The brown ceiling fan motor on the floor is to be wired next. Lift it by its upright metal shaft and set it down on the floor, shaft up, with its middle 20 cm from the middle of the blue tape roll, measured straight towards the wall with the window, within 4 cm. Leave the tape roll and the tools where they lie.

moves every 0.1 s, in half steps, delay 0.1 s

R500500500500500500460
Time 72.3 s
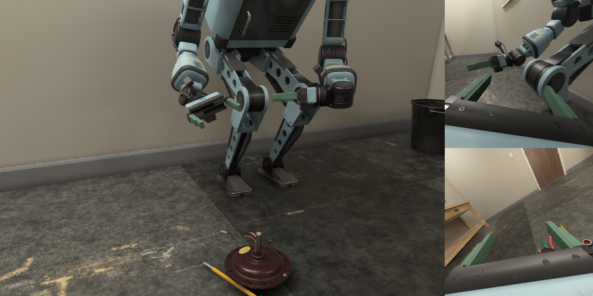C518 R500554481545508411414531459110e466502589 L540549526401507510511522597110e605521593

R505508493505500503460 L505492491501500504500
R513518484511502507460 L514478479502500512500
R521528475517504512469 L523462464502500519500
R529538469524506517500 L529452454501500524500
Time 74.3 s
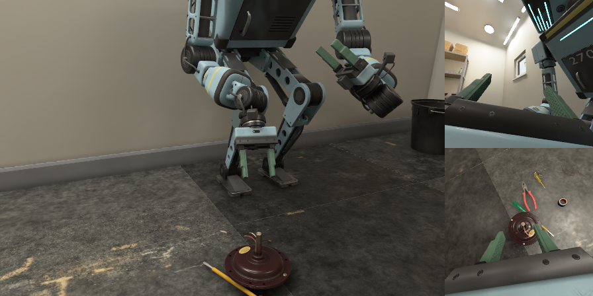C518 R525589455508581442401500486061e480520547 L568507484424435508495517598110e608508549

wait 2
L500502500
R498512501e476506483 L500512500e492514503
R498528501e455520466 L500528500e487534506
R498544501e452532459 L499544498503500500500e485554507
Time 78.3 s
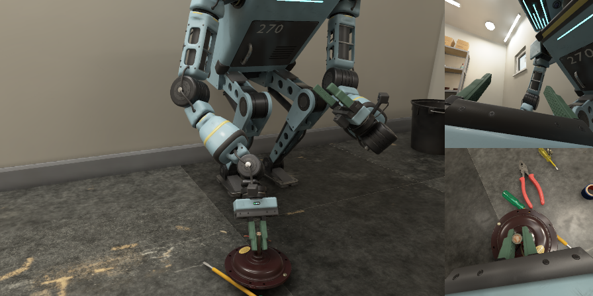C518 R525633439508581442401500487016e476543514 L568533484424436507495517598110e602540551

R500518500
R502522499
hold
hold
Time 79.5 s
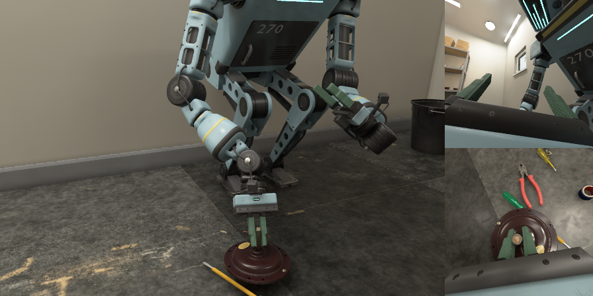C518 R525629440507582443401500487016e473543514 L568533484424436507495517599110e602540551

R503440500
R502456499
R503474498
hold
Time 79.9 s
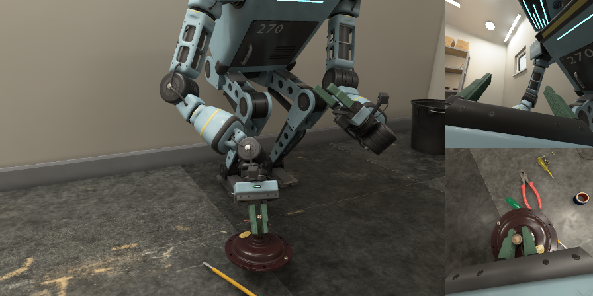C518 R525621440508582443401500487016e468541514 L568533484424436507495516599110e602540551

hold
R501486502
R497486502
R482486504500504500500
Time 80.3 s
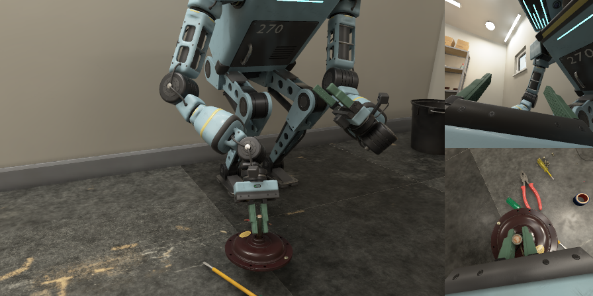C518 R525621440508581442401500486016e467541514 L568533484424436507495516599110e602540551

R462488507500506500500
R436488510498510501500
R418486512498516501500e457490529
R403486513498520501500
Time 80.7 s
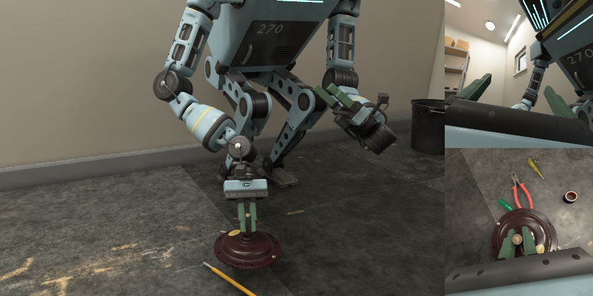C518 R515621441504582442400500492016e463540516 L568533484424436507495516599110e602540551

R397486518499524498500
R391486517500528500500
R393486516498530501500
R393486516498530501500
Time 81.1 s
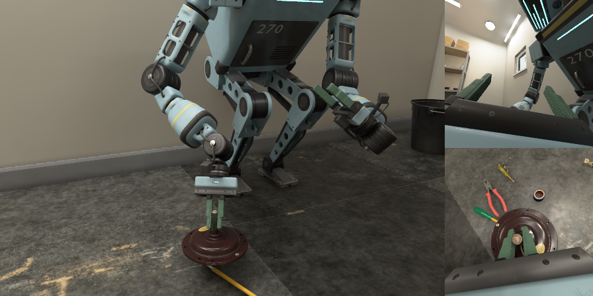C518 R493620444494582443401500511016e452536523 L568533484424436507495517599110e602540551

R392488519500530500500
R391488517500530500500
R392490519498530501500
R394494518500526503500e477486523
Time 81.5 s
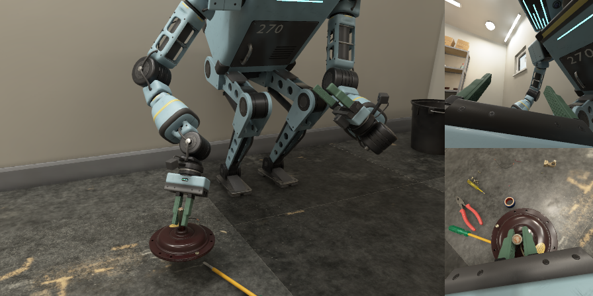C518 R470620447481582445406501533016e444531528 L568533484424436507495516599110e602540551

R402500519501522502500e484490518
R420510515500518500500e491494507
R439520513500514500500e499502498
R463530509500508500500e512514493
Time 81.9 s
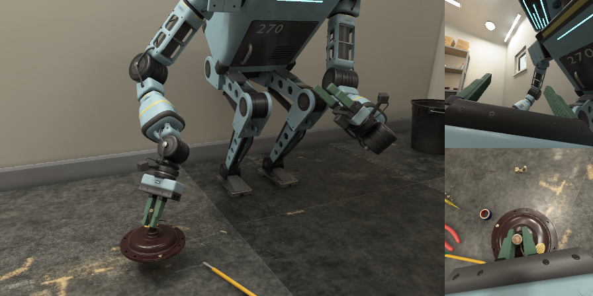C518 R450623450472582449412500548016e441528532 L568533484424436507495516599110e602539551

R481534505e521520491
R495526504e522520493
R500516503e518516493
R502510503e512512493
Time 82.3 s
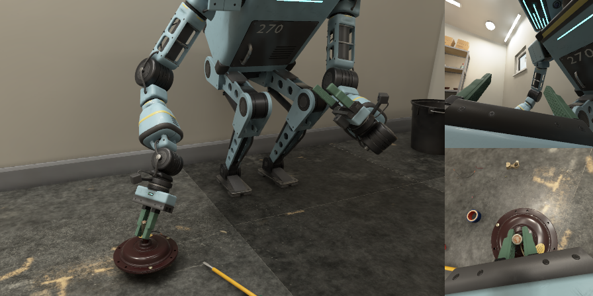C518 R446632451471582450413500550016e446532531 L568533484424436507495516599110e602540551

R502508503e509510493
Re511508494
R502510506
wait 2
R502516506502502499540
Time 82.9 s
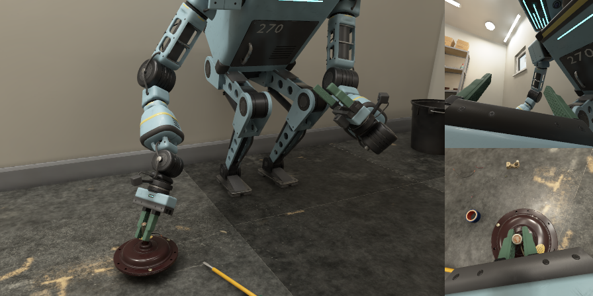C518 R446633451471581450413500550016e447533530 L569533484424436507495517598110e602539551

R503510508502502499540
R506498513500500500540
R508476519500500500527
R515450532
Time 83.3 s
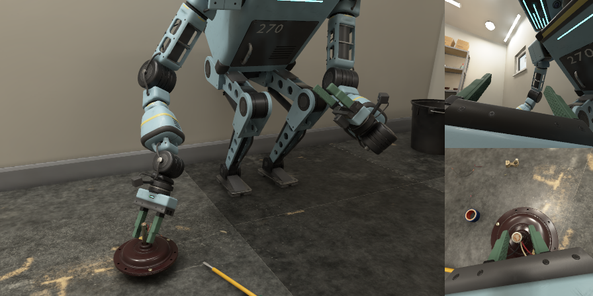C518 R447632452471581450413500550056e446532532 L569533484424436507495517598110e602539551

R521428539
R524422543
R520430538
R511458524
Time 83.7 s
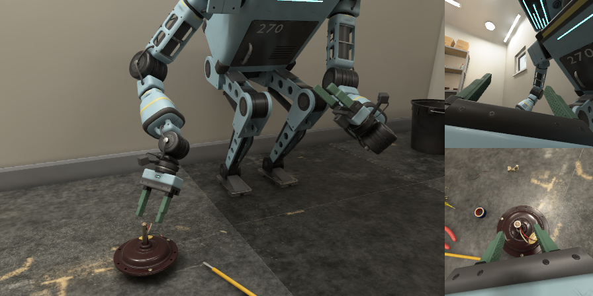C518 R450619459471582450413500550061e438526539 L569533484424436507495517598110e602539551

hold
R501502502500500500500
hold
hold
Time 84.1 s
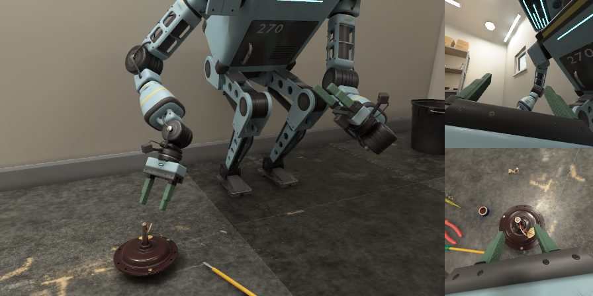C518 R452614461471582450413500550061e435523541 L568533484424436507495517599110e602539551

hold
hold
hold
hold
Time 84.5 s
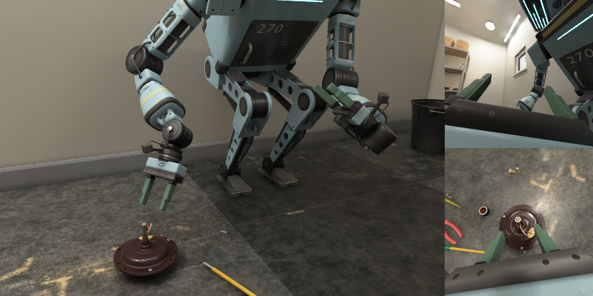C518 R452614462471582450413500550061e436523541 L568533484424436507495517599110e602539551

hold
hold
hold
hold
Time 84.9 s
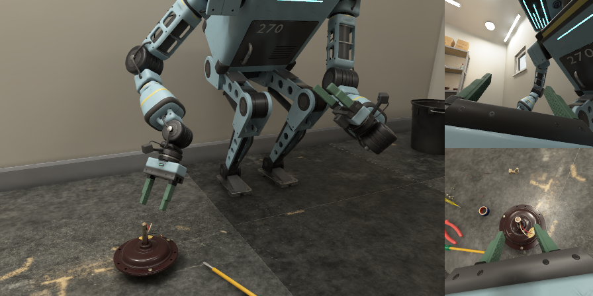C518 R452614462471582450413500550061e436523541 L568533484424436507495517599110e602539551

done
